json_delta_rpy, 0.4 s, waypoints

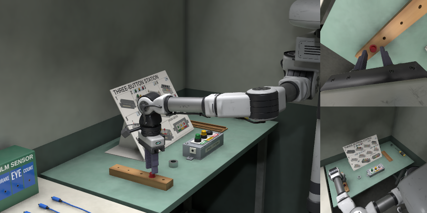R 598 415 59, 0 0 -100, 86 -51 0, 37. Camera -208 1552 675, 54 -80 -28, -83 -56 -1

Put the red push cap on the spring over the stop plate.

{"arm": {"position": {"x": -0.7, "y": 0.2, "z": -16.4}}}
